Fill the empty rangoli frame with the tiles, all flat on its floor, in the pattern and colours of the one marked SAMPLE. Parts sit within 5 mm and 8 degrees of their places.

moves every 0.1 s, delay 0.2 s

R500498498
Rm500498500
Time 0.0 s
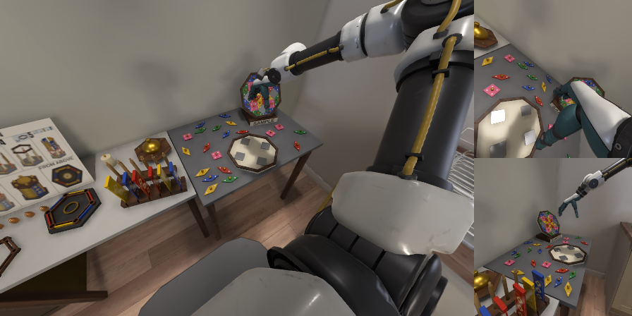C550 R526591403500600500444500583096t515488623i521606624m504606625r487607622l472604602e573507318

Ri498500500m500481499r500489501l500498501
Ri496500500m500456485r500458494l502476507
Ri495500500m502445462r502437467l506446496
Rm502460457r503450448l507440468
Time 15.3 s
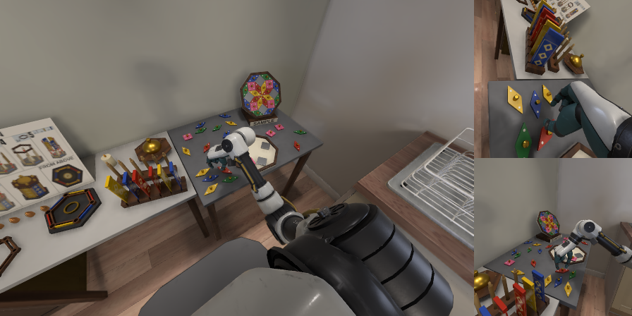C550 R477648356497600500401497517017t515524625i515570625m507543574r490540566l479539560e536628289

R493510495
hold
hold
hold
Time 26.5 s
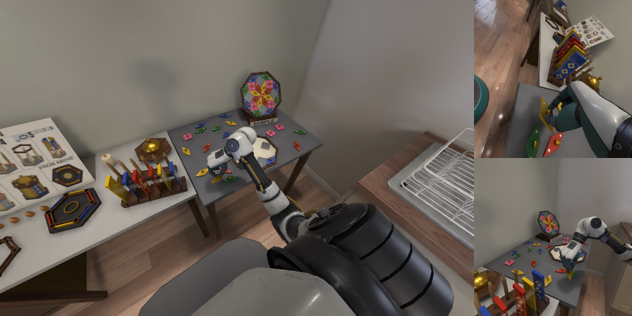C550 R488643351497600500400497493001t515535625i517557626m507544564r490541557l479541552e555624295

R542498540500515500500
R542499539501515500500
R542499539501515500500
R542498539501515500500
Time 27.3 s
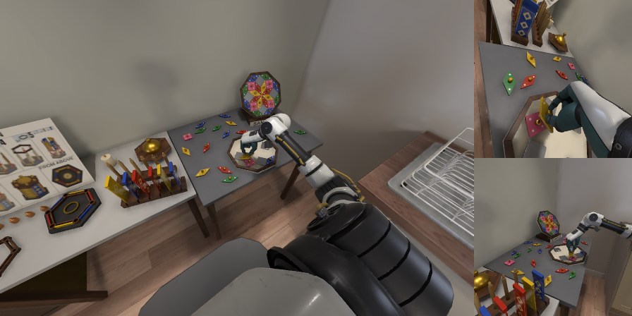C550 R521643384497600501406497534001t515535625i517557626m507545562r490542556l478542551e580603306

R530505528501511499500
R522509521501508499500
R514511512500505500500
R506512504
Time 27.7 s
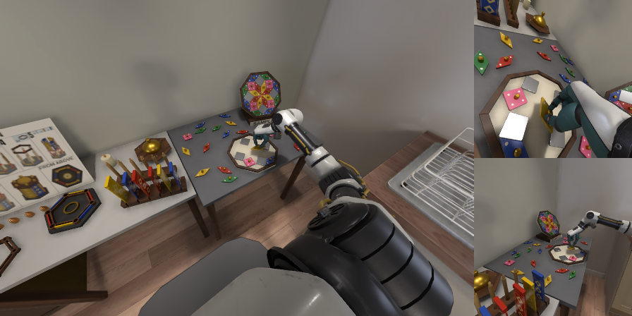C550 R535645397497600501413497549001t516535624i517557626m507545562r490543556l478542551e579601310

R501509500
R499504498501500499500
hold
hold
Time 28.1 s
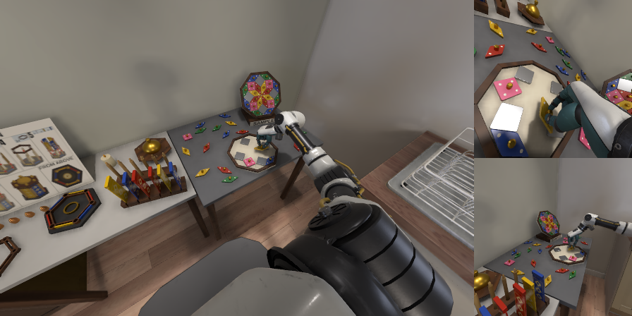C550 R537650399497600501414497552001t516535624i517557626m507545562r490543556l478542551e577602310

hold
R500500499500502500500
R500503500500504500500
R500506500500504500500
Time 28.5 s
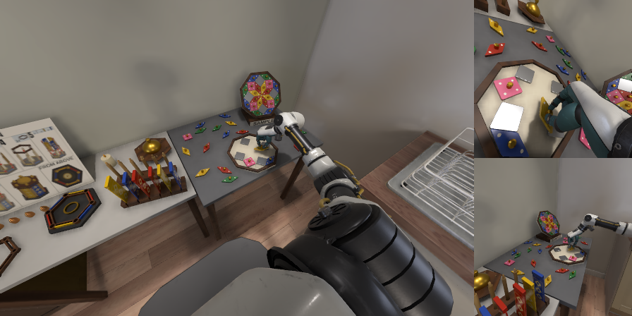C550 R538650399498600502415497553001t516535624i517557626m507545562r490543556l478542551e578602310

R499507499
R499506499
R500505499
R500502499
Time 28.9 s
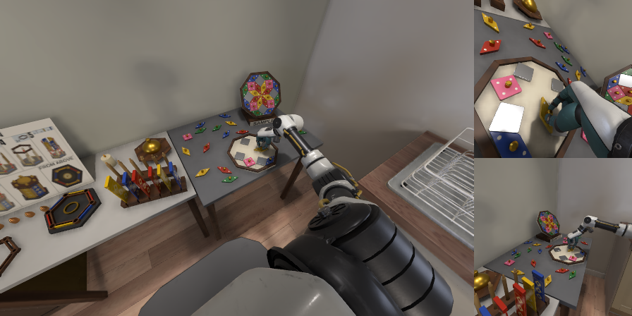C550 R537653400498600502417497555001t516535624i517557626m507545562r490543556l478542551e576604309

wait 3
Rt501505499i500496499
R499498499t500499500i500499500
Rt500498500i500502500
R499497499t500496500i500504500
R500495499t500490500i499512500m500500502r500499502l500499501
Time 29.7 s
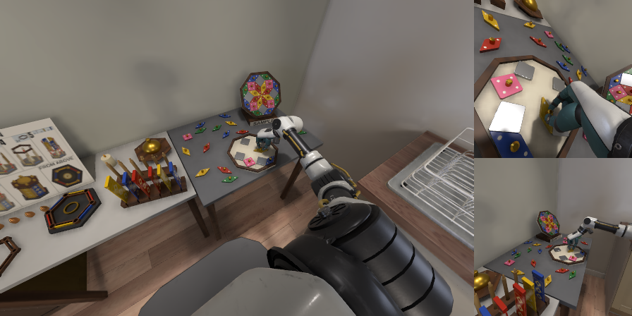C550 R537654400498600502417497555003t516533625i516558626m507545562r490543556l478542551e576604309

R500491499i499511500m500497504r500498504l501497503
R500485499t499495500m500500505r500499503l500498505
R498481499i499502500m500500506r500499506l500499503
R492482499m500500506l500500502
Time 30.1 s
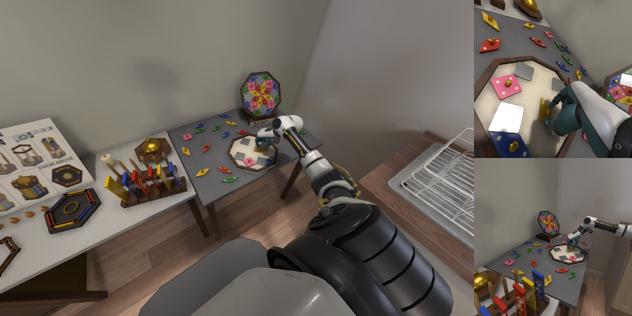C550 R537652400498600502417497555017t516524625i516569626m507543565r490541559l479539553e577603309

R483485500500501500500m500500502r500499505l501500502
R472489501500503500500m500500502r500500502
R462492502500504500500m500500502r500500502l500500502
R455496502500504500500l500500502
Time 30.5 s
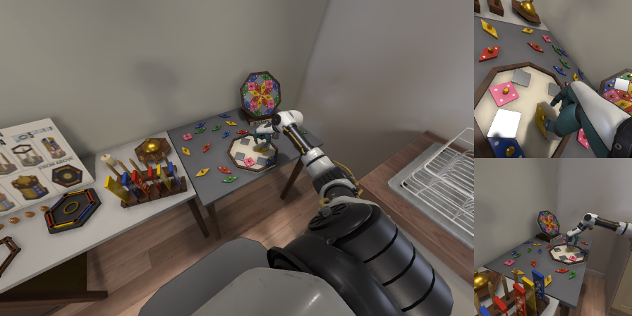C550 R533646400498600502417497556018t515524625i515570626m507544571r490540565l479539557e574604311

R450497503500504500500m499500502
R448498503500505500500l500500502
R448498502501505500500
R448498502501505500500m500500501
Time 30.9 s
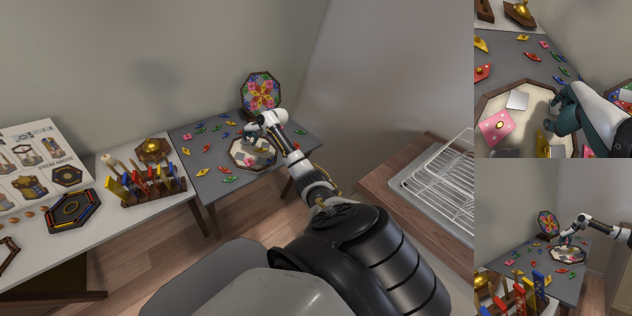C550 R515645401498600501421497561018t515524625i515570626m506543573r490541566l479539559e556611312

R448498502501505500500
R448498503500505500500
R449498503500504500500
R448497503500504500500
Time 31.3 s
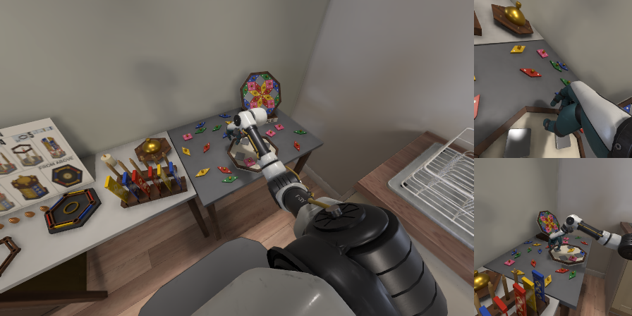C550 R495645403498600502425497567017t515524625i515570626m506543574r490540566l478539560e536613313

R449499502501505499500
R453502502501505500500
R458508501501504500500
R468515501501503500500
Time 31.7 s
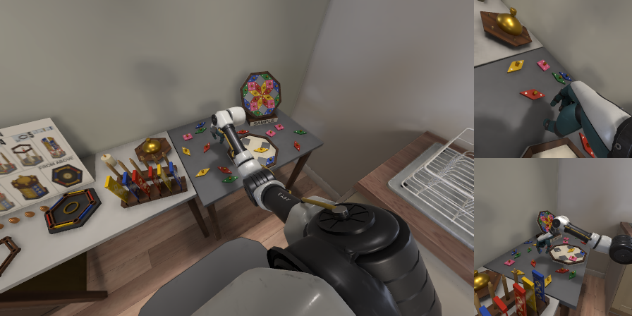C550 R474646404498600502430497571017t515524625i515570626m506543574r490540566l478539560e517609313

R477520500500502500500
R488514500
hold
hold
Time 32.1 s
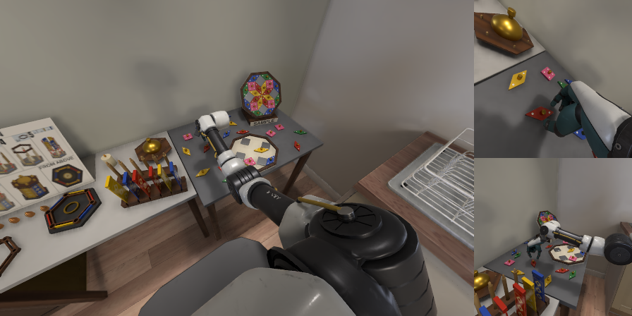C550 R462653405498600501433498574017t515524625i515570626m506543574r490540566l478539560e509605313

R501498498501500500500
hold
hold
R500502499t500506500i500492500
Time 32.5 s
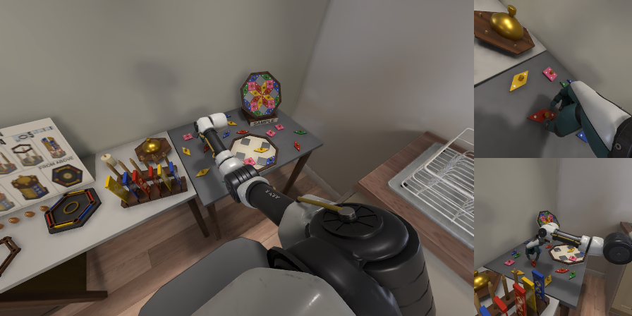C550 R462653405498600502433497574017t515524625i515570626m506543574r490540566l478539560e509605313

R500507499
R500509499t500506500i500492499
R500507499t500505500i501492500
Rt500505500i501493500
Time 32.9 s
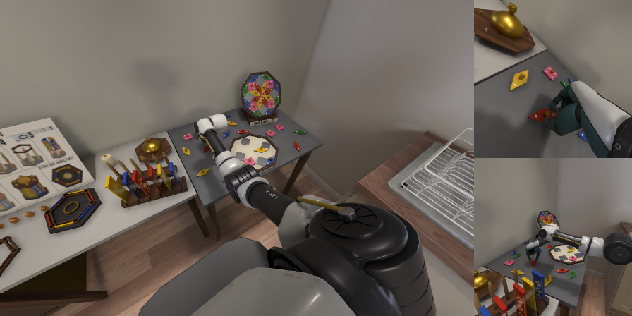C550 R462656405498600502433497574008t515530625i515562626m506543574r490540566l478539560e509605313

Rt500505500i501493500
R500498498t500501499
Rt500506498i501493497m500500499r500500499l501500499
Rt501510497i502489496m500500497r500500497l501500497
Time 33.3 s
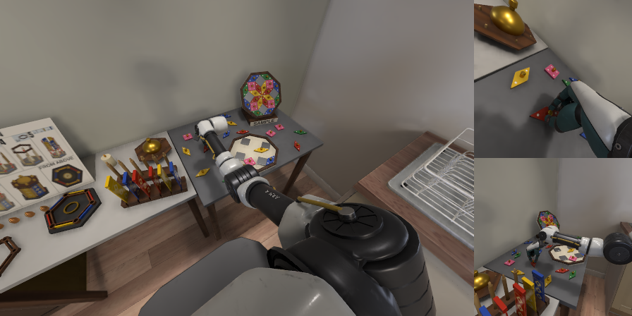C550 R462657405498600502433497574003t515532625i516557627m506543574r490540566l478539560e509605313

Ri501491496
Rt501511497m500500497r500500497l501500497
Rt501510497m500500497r500500497l501500497
Rm500500497
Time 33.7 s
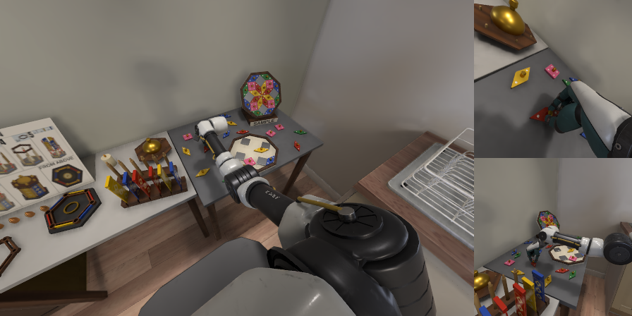C550 R462657405498600502433497574002t515533625i516556626m506544572r490540563l479539557e509605313

R500498499m500500497r499500497l500500498
R500497499i502490497m500500497r499500497l500500498
R500494499
R500490499m500500497r500501497l500501498
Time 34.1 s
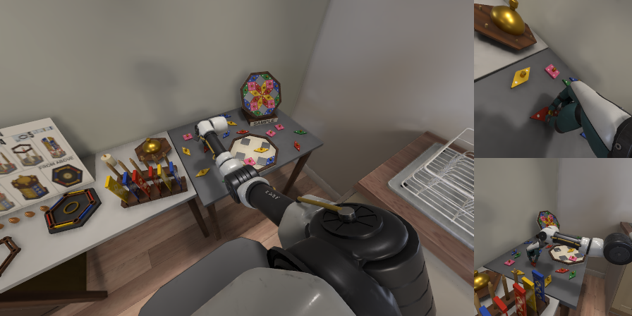C550 R462657405498600502433497574001t515533624i516556626m506544568r490540560l479539554e509605313

R500483498
R501478498t502509498m500500497
R507474496500502500500m500501498r500501499l500501499
R516475494500504500500
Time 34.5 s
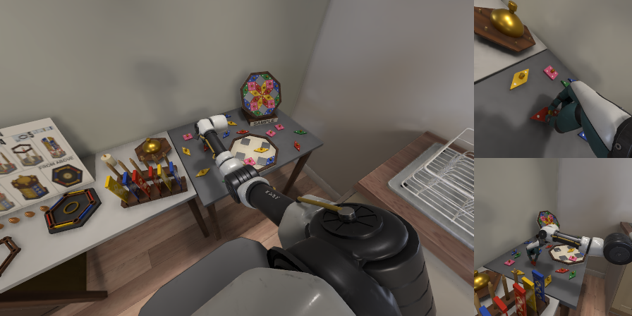C550 R462653405498600502433497574001t515533624i517556626m506544565r490541557l479540552e509606313

R528479491500507500500
R538485488500509500500i501491497r500502499l500501500
R547491486500511500500
R551495484499512500500
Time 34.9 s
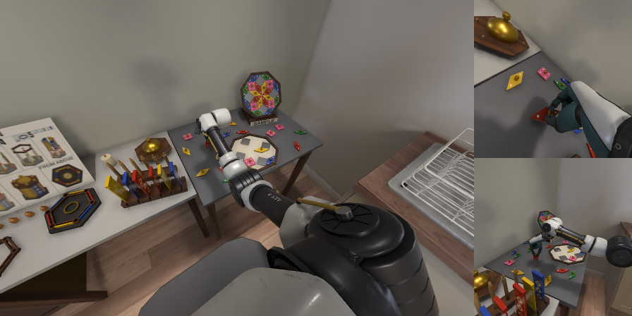C550 R472644402498600503439496579002t515533625i517556626m506545563r490542556l478541551e517612309

R553497484499513500500
R553498484500512500500
R552498484500512499500
R552499484500512499500
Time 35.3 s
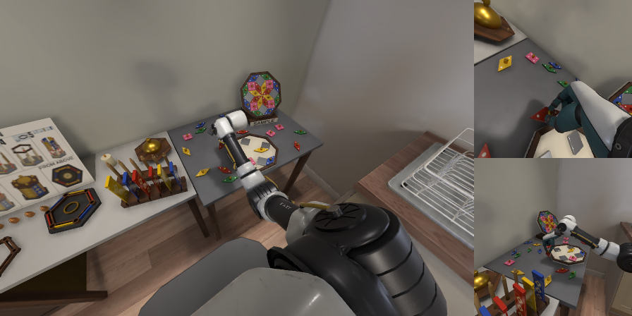C550 R491643397498600503452496588002t515533625i516556626m506545563r490543556l478542551e534620304

R549500485500512500500
R544503486499511500500
R534507489499508500500
R523511492500506500500
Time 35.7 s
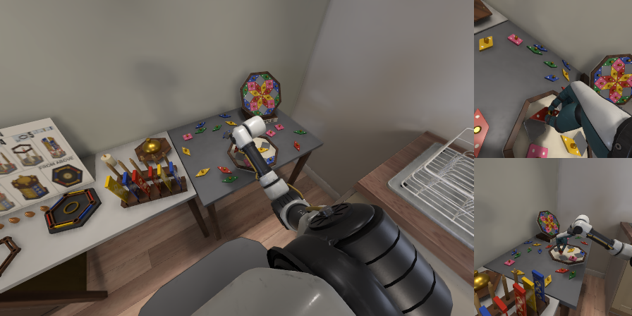C550 R511643392499600504467496594002t515533625i516556626m506545563r490543556l478542551e555622298

R512512496
R504511498
R500507499t502510497
hold
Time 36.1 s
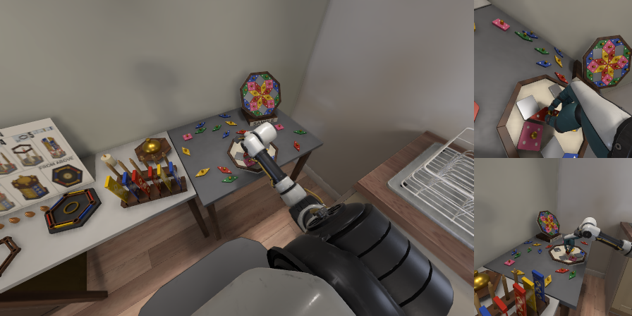C550 R519648390499600503474497597002t515533625i516556626m506545563r490543556l478542551e561622295

hold
hold
R500500499
R500503499500499500500
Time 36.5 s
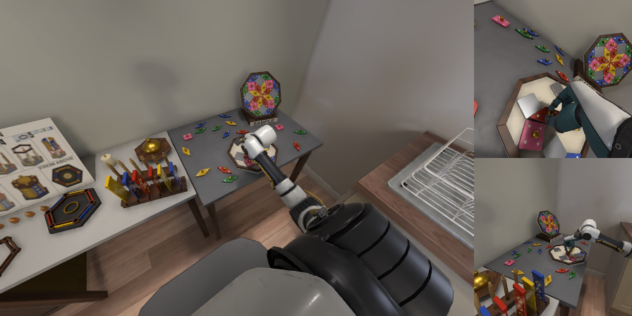C550 R519650389499600503474497597002t515534624i516556626m506545563r490543556l478542551e561622295

R500506499
R500507499
R499506499
R499505499
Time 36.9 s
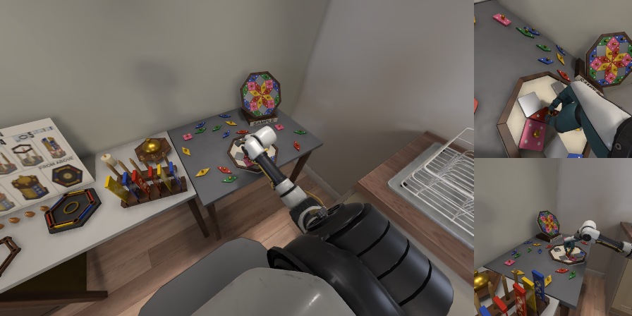C550 R520653390499600503473497596002t515534624i516556626m506545563r490543556l478542551e561622294

hold
R500500499
hold
hold
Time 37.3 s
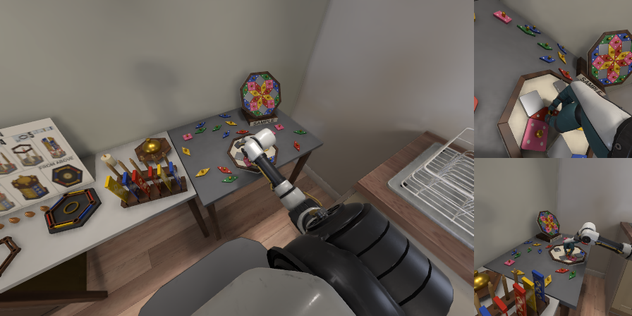C550 R520654390499600503473497596002t515534624i516556626m506545563r490543556l478542551e561623294

Rt501505499i500495499
Rt500499500i500499500
Rt500498500i500502500
R499497499t500496500i500504500
R499495499t500491500i499513499m500500502r500499502l500499501
R499491499t500490500i499513499m500500504r500496503l500500503
R500486499t500495499i499508499m500499504r500499505l500499503
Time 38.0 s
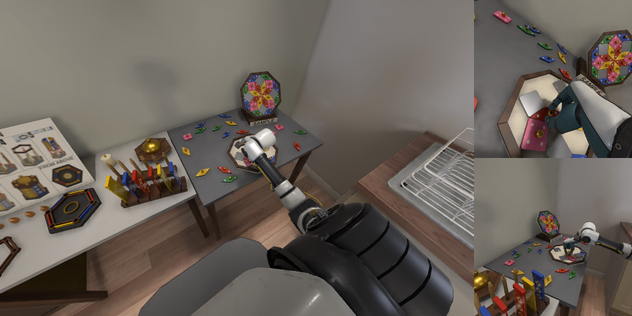C550 R519654390499600503473497596007t515530625i516559626m506545563r490543556l478542551e560623294

R499481498m500499507r500499503l501497504
R493482494500498500500t500502500r499501505l501498505
R485486489500496500500m500501504l500500503
R475490482500493500500m500500502r500501503l500501503
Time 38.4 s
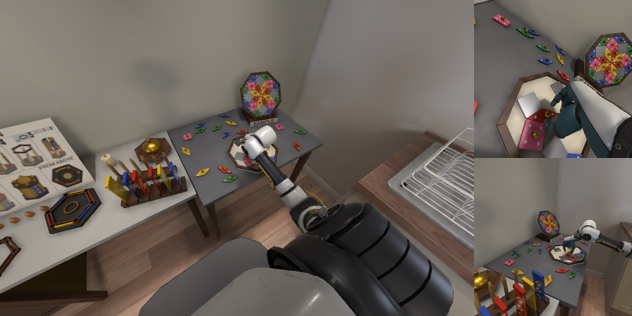C550 R519648389499600503473497596018t515523624i515570625m506544570r490541561l478539555e561622295

R467492476500491500500m500500502r500500502l500500502
R460495470500489500500
R457498467500488500500m500500502r500499501
R458503468500489500500m500500501r500499501l501500500
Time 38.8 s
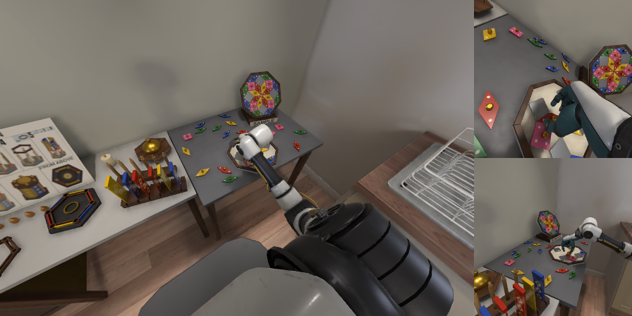C550 R509645382499600503464497593017t515525624i515570625m506544573r490541565l478539559e553626291

R463508472500490500500
R471516478499492500500
R480520484500494500500
R490515491500497500500
